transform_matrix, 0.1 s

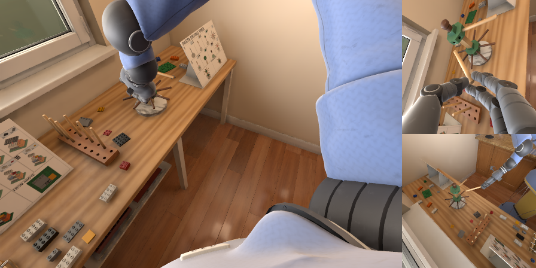R 727 -39 289, 71 9 -70, -52 -59 -62, 0, tips 0 -11 175, 15 13 178, -15 2 175. Base. Camera 126 -36 688, 59 -26 -76, -40 -91 0
matrix: 0.466 -0.524 0.713 0.727 -0.803 -0.588 0.093 -0.039 0.370 -0.616 -0.695 0.289; gripper: 0.000; thumb: 0.000 -0.011 0.175; index: 0.015 0.013 0.178; middle: -0.015 0.002 0.175
base: 0.000 0.000 0.000

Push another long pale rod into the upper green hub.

matrix: 0.420 -0.426 0.801 0.728 -0.731 -0.682 0.020 -0.074 0.538 -0.594 -0.598 0.268; thumb: 0.000 0.001 0.170; index: 0.015 -0.001 0.172; middle: -0.015 -0.001 0.173
